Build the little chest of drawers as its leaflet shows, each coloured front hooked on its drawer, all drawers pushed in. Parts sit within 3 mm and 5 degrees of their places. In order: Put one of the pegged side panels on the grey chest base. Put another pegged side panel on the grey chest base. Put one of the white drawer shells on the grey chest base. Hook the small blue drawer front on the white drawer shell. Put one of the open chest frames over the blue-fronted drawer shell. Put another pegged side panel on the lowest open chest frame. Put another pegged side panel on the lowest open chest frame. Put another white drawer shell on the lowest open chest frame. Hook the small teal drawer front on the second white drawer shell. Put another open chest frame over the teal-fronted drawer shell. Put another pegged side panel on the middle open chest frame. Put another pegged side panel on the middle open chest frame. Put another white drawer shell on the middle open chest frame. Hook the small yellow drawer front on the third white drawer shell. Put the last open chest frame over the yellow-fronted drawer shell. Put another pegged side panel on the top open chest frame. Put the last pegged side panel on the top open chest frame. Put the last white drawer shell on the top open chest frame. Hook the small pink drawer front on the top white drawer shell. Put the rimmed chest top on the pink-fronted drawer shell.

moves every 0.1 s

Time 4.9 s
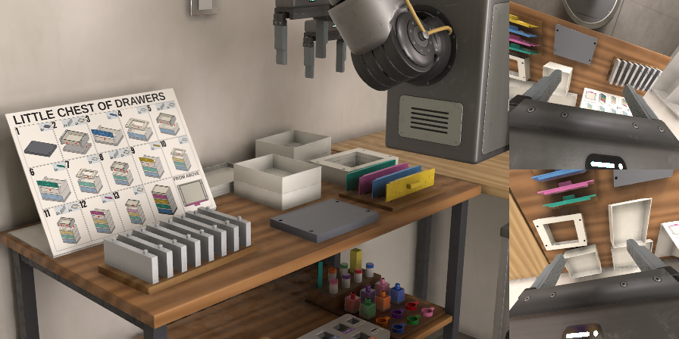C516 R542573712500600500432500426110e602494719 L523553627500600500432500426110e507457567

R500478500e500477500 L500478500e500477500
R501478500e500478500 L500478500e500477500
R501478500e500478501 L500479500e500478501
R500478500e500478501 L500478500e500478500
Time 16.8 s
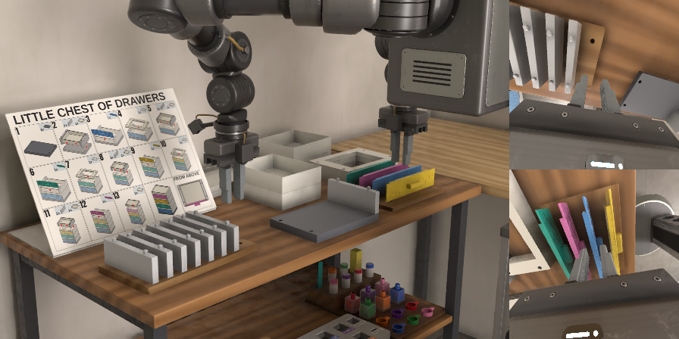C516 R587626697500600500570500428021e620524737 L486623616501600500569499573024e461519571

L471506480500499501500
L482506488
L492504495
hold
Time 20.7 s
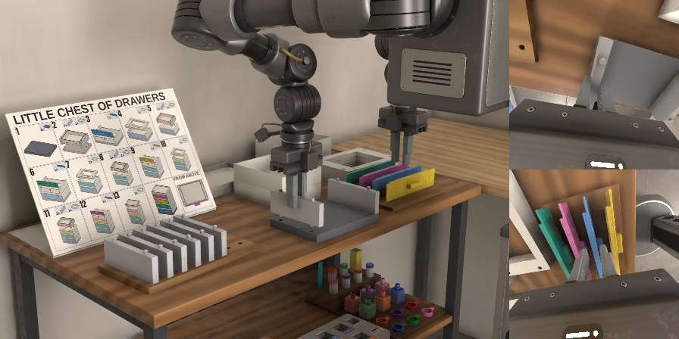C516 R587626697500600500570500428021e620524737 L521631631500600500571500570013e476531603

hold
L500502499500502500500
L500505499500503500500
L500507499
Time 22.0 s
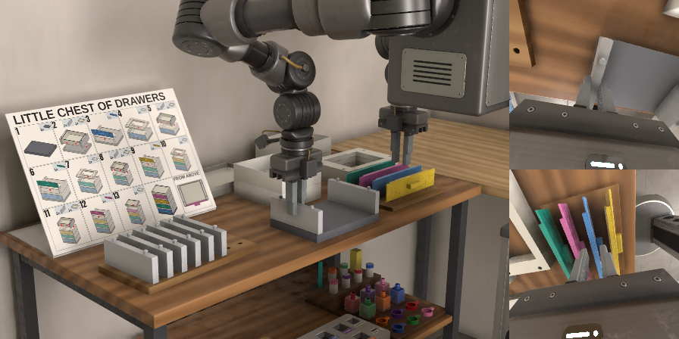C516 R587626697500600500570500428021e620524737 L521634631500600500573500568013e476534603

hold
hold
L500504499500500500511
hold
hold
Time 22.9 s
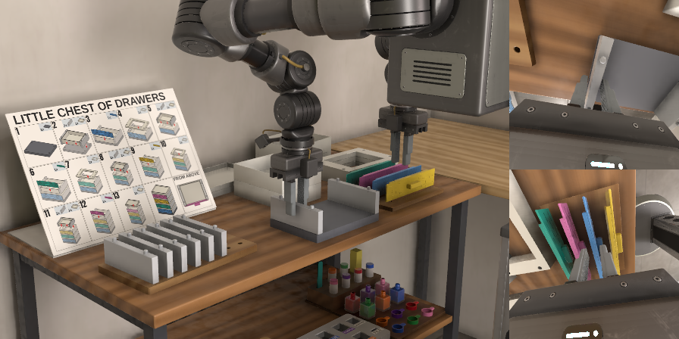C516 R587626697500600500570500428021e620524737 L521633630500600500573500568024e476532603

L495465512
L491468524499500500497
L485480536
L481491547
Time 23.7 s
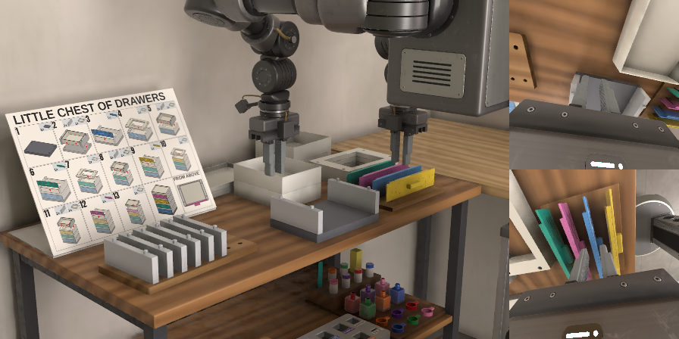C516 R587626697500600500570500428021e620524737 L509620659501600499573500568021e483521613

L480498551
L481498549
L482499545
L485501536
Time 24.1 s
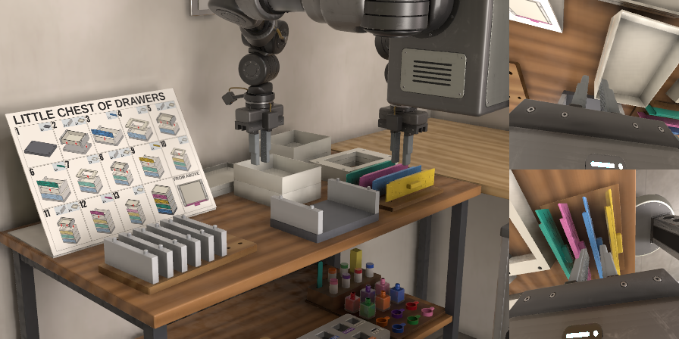C516 R587626697500600500570500428021e620524737 L502619678501600500573500569021e494521623

L488504527
L492505517
L496503509
hold
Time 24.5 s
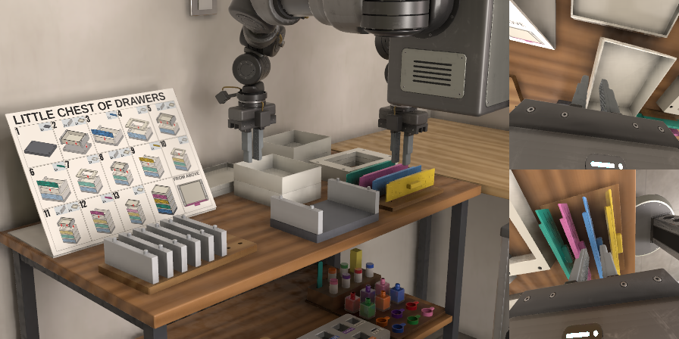C516 R587626697500600500570500428021e620524737 L498621686501600500573500569021e503525629

hold
hold
L500507499
L500514500
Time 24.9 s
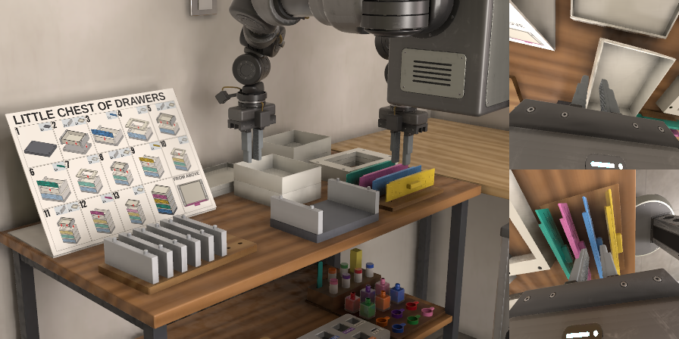C516 R587626697500600500570500428021e620524737 L498621686500600500573500569021e503525629

L500521500
L500522500
L500519500
L501514500
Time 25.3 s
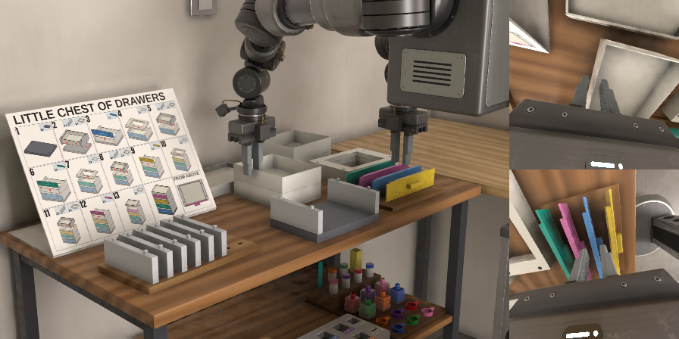C516 R587626697500600500570500428021e620524737 L498629686501600500573500569021e506532630

L500508499
hold
hold
hold
L500499500500500500479
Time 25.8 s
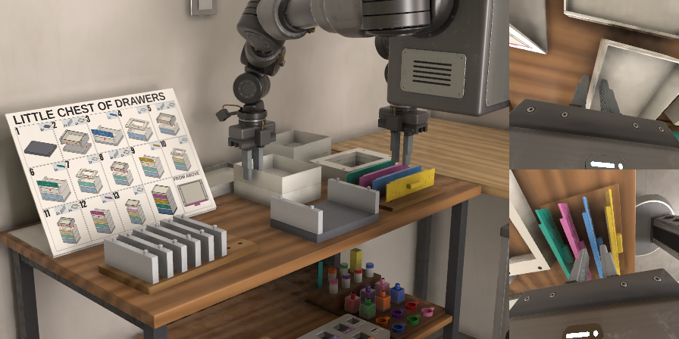C516 R587626697500600500570500428021e620524737 L498631686500600500573500569021e506534630

hold
hold
L500500500
L500498500
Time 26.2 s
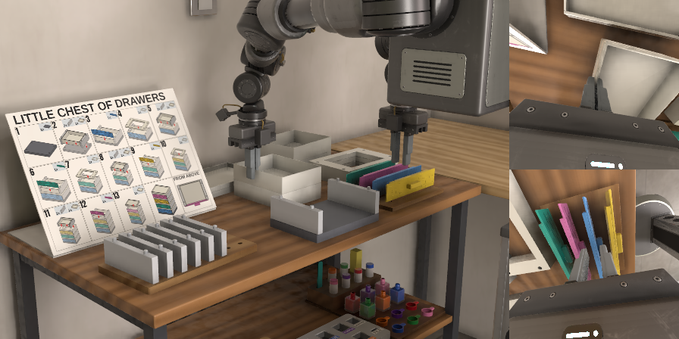C516 R587626697500600500570500428021e620524737 L498631686500600500573500569002e506533630

L501488499500501500500
L503477498500504500500
L507470494500510500500
L511470491500515500500
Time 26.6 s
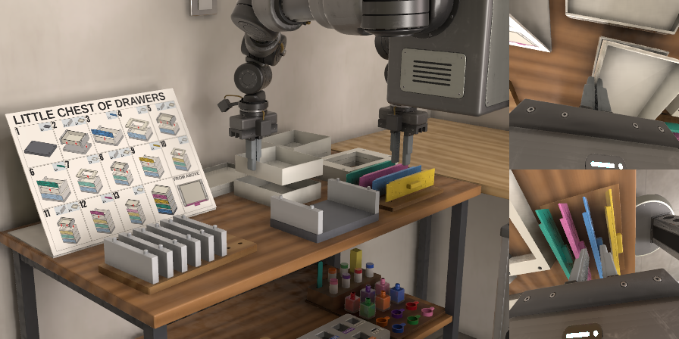C516 R587626697500600500570500428021e620524737 L499624685500600500576500565002e503527629

L513476488500518500500
L514485488500519500500
L514493488500520500500
L514497489500520499500
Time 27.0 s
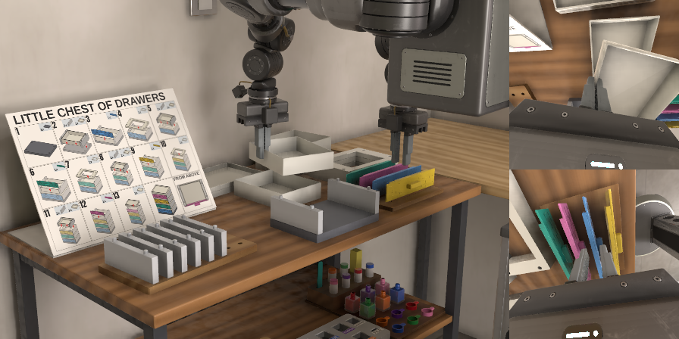C516 R587626697500600500570500428021e620524737 L505617680499600500590500543002e498519626

L514499489500520499500
L514500488499519500500
L515500488499519500500
L514500489500519500500
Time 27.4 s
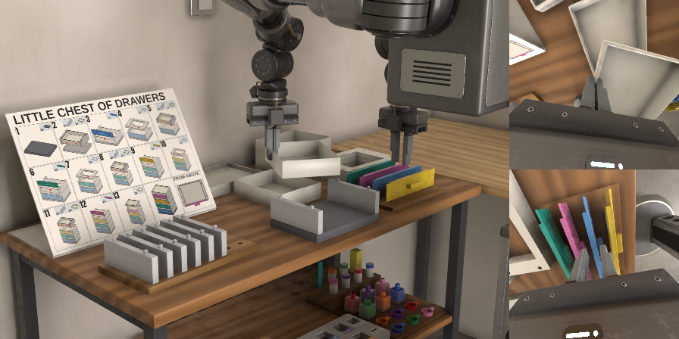C516 R587626697500600500570500428021e620524737 L510617676500600500598500518002e497516625

L514499489500520499500
L514500489500520499500
L514500489500519499500e501490500
L514500488500519500500e501490500
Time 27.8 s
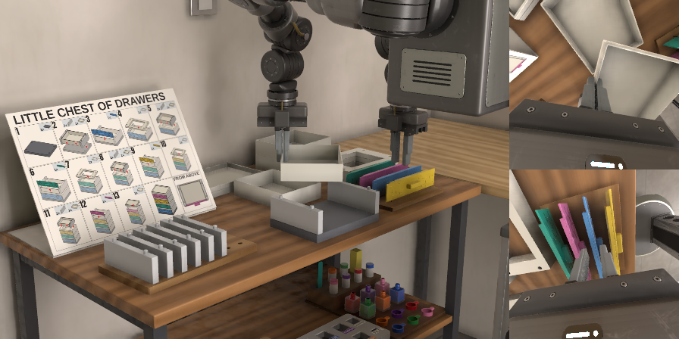C516 R587626697500600500570500428021e620524737 L516617672500600500600500491002e496513625

L514499488500519500500
L515500488500520500500
L514500489500520500500
L514500489500520500500
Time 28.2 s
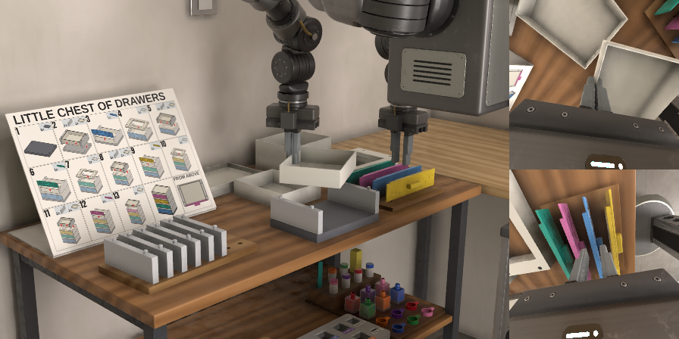C516 R587626697500600500570500428021e620524737 L521617668500600500594500465002e497510625

L514499489500520500500
L514500488500519500500
L514502488499519499500e500500500
L513505489499519499500e499506500
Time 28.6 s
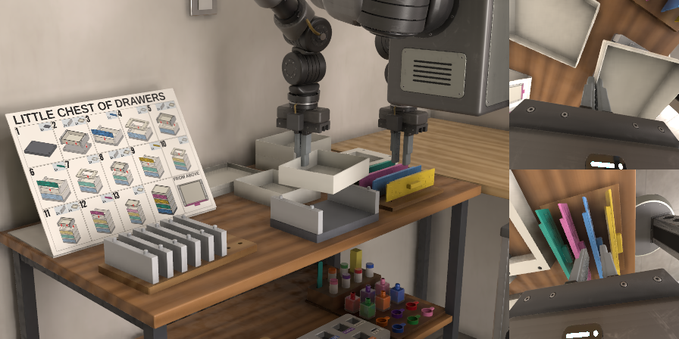C516 R587626697500600500570500428021e620524737 L527618663500600500581500441002e498508625

L511510491500516500500e501512502
L508515493500511500500
L505512496500506500500
hold
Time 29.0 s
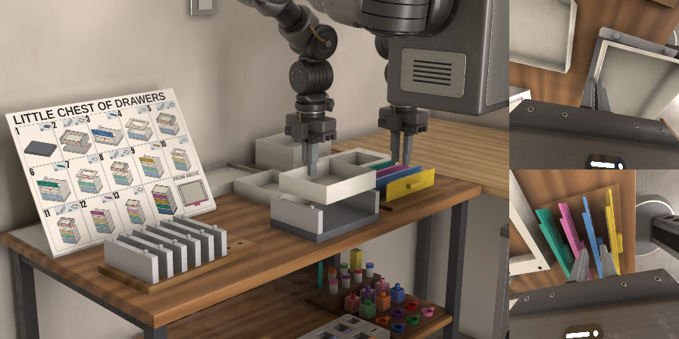C516 R587626697500600500570500428021e620524737 L530622660500600500570500429002e498513626

hold
hold
R500505500 L500502500500501500500
R500511500 L500505500500502500500
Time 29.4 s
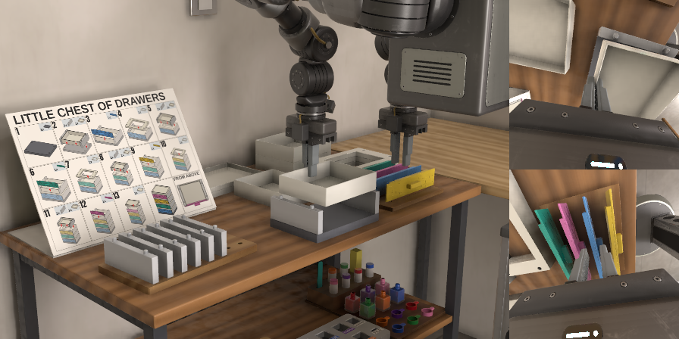C516 R587627697500600500570500428021e620525737 L530623660500600500569500428002e498513626

R500516500 L500511500500502500500e499513500
R500517500 L500517501
R500514500 L500522500e495532497
R500511500 L500522500e495534496
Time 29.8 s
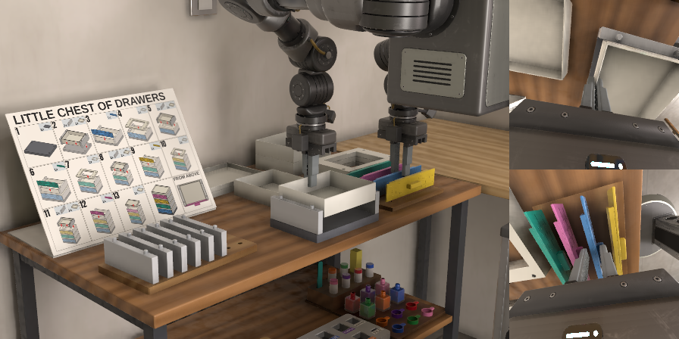C516 R587633698500600500570500428021e620530737 L530630661500600500568500427002e498520626

L500521499e497529496
L500518499
R500500499 L500513500
L500508500
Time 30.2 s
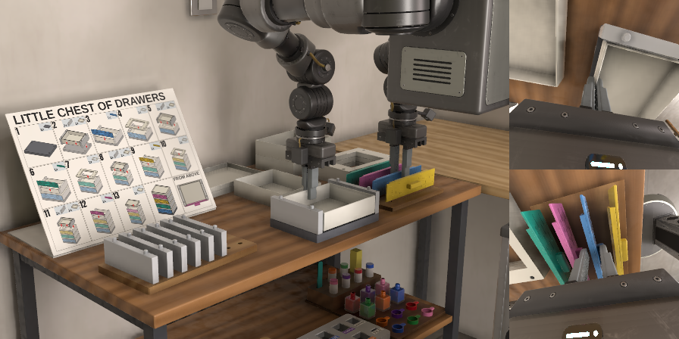C516 R587634697500600500570500428021e620531737 L530636661500600500568500427002e497529625

L500504500
L500502500
hold
hold
R500500500500500500479 L500501500500500500519
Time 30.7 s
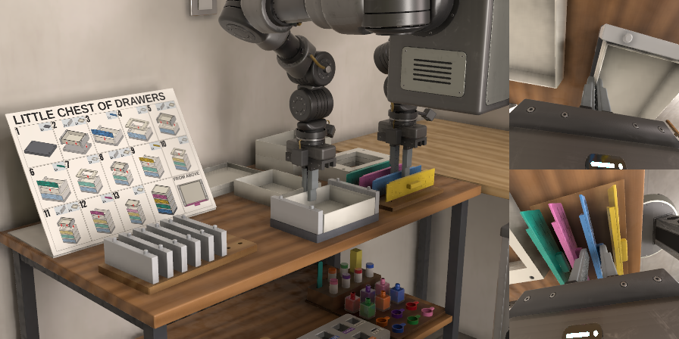C516 R587634697500600500570500428021e620531737 L530637661500600500568500427002e498529625

hold
hold
hold
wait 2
R500493500 L500493499
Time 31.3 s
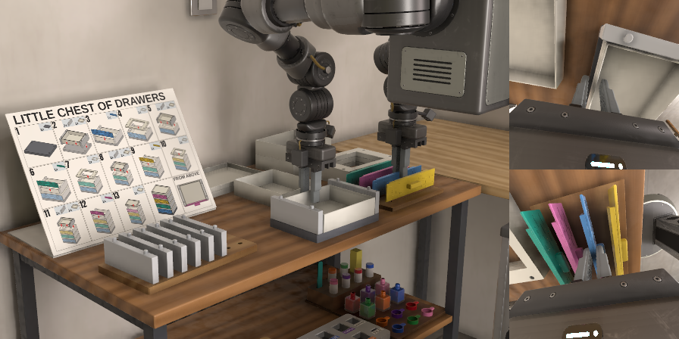C516 R587634697500600500570500428010e620531737 L530637661500600500568500427021e498530625

R500480500 L500481499
R498466496 L494470494500495500500
R495456489 L484466484500487500500
R487458477e470468494 L472470473500478500503
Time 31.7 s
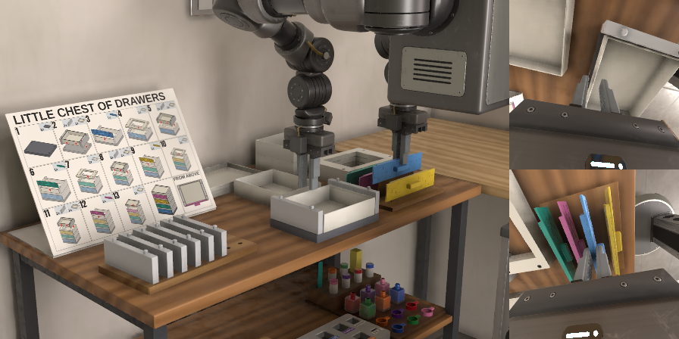C516 R587623696500600500570500428010e619523737 L528628658500600500573500432021e493522622

R478468462 L462479464500471500500
R472482451500501499500 L457489460500467499500
R469492447 L455496458500465499500
R470497446500501500500e432500463 L456499458500465500500e463499452
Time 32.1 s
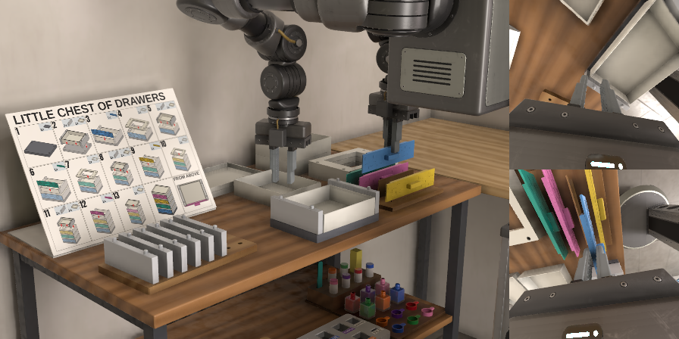C516 R577614679500600500569500428010e597517729 L512622643501600501595500468024e477519606

R471500446 L457500458499465500500
R471500446500501501500 L457500458499464500500
R470500445499501500500e447502452 L456501458500464500500
R469500446499501500500 L456502458500465500500e477500445
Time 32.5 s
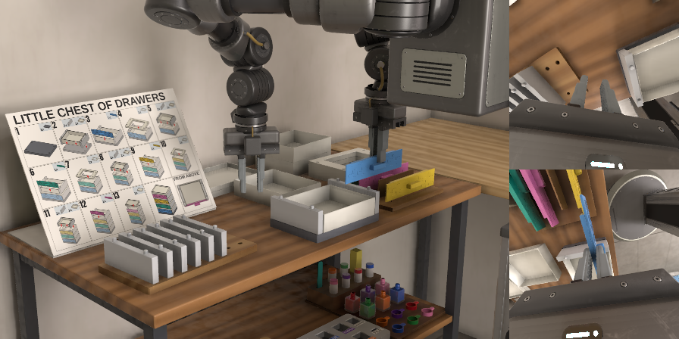C516 R566614658500600500568500427010e573518711 L496622627501600500599499516024e465519585

R469500446500501500500 L456502458500465500500e481499445
R473505451 L458501460499467500500e486498448
R478516459500501501500 L462503462499469501500e489501452
R485524473 L468504469500474501500
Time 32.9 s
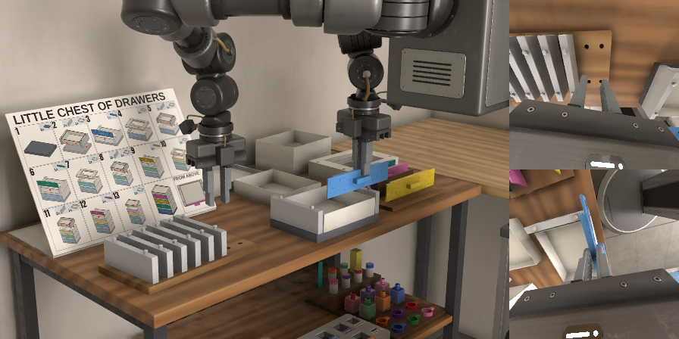C516 R555617638500600501567500426009e559520692 L479623611501600500581500558024e460519564

R493527488 L475506477500479500500
R498521498 L484506486500487500500
R501512501 L493504494
hold
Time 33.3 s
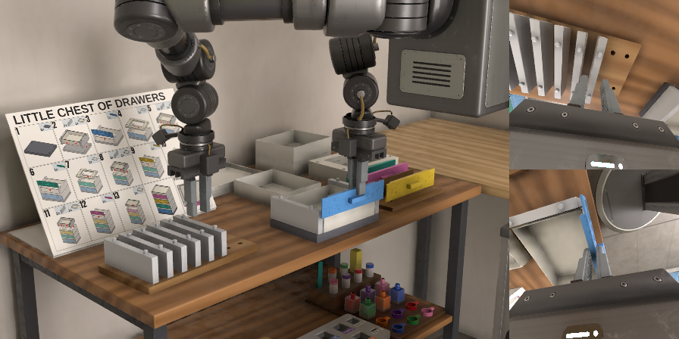C516 R553625635500600500567501426009e557528689 L472625604500600500568499573024e459521555

hold
hold
R499501502500499500500
R497502503500498500500 L500500500
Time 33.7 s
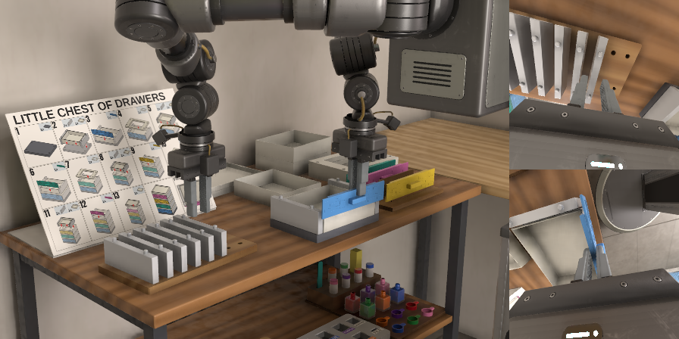C516 R553625635499600500567501426009e557528689 L472625604500600500568500573024e459521555

R497504503
R498505502
R499509502
R500512501
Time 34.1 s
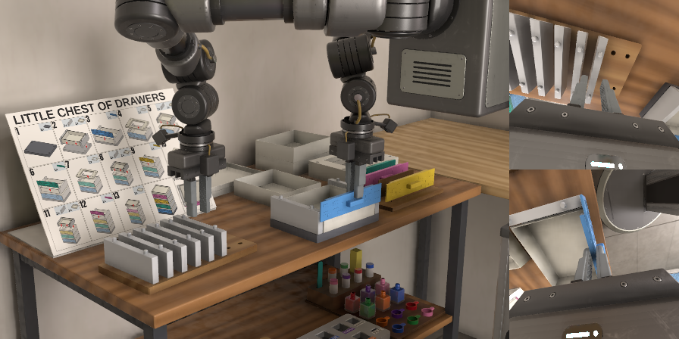C516 R552627636500600500568501427009e558530689 L472625604500600500568500573024e459521555

R501514501
R500512500
R500509500
R500506500
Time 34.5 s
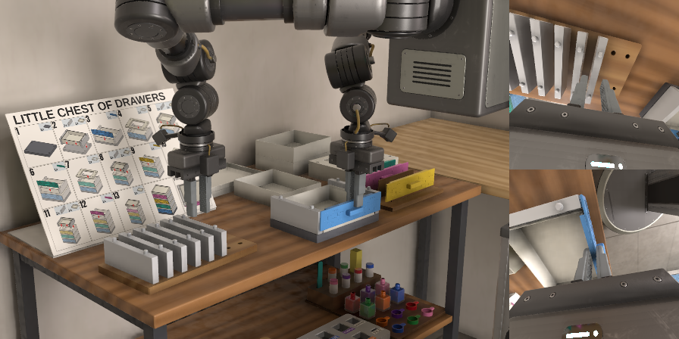C516 R552632636500600500568501427009e558534689 L472625604500600500568500573024e459521555

R500504500
hold
hold
R500502500500500500512
hold
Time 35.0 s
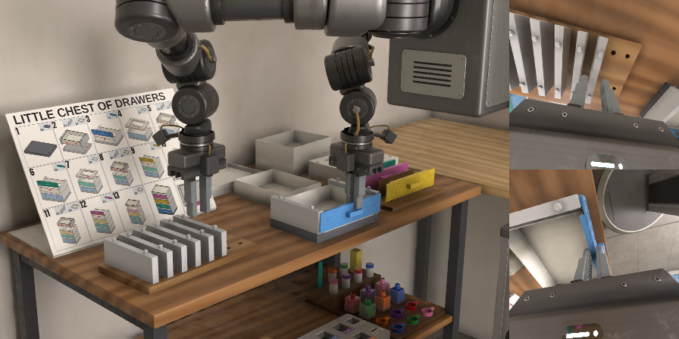C516 R552633636500600500568501427009e558534689 L472625604500600500568500573024e459521555

hold
hold
R501497500
R501487501
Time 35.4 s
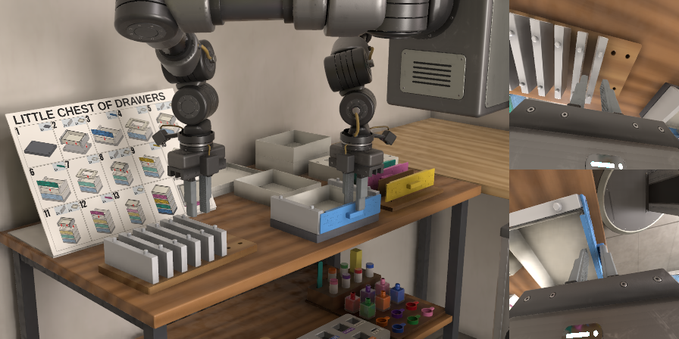C516 R552633636500600500568501427021e559535689 L472625604500600500568500573024e459521555

R502476506500500500512
R505471521e509471522
R510474538e520471537
R513483552e531479547
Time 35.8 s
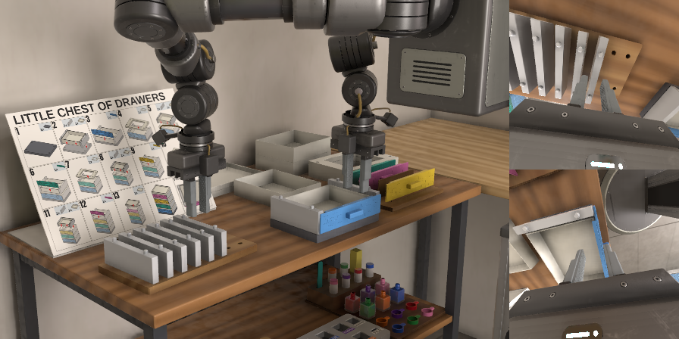C516 R554623644499600501568501427033e562525696 L472625604500600500568499573024e459521555

R515492557e538487550
R515498560e543491549
R516500560e547493546 L500500500500499500500
R515502559e549495542
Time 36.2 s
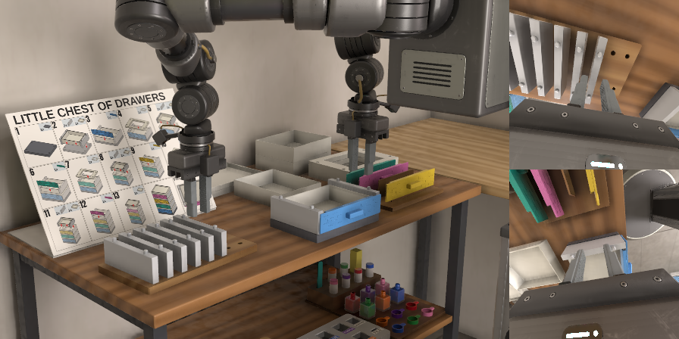C516 R559622666500600500568500427033e578521715 L472625604500600500568500573024e459521555

R515503560500501500500e550493538
R516505560
R516505559
R515505559
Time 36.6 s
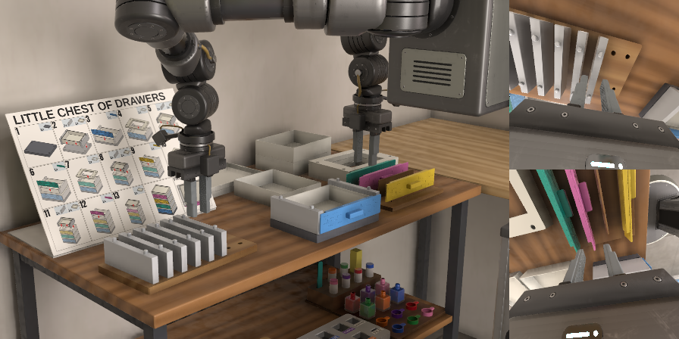C516 R565623690499600500568500426033e597520729 L472625604500600500568500574024e459521555

R515504560
R515504559
R515505559e541505513
R514508555e535508509
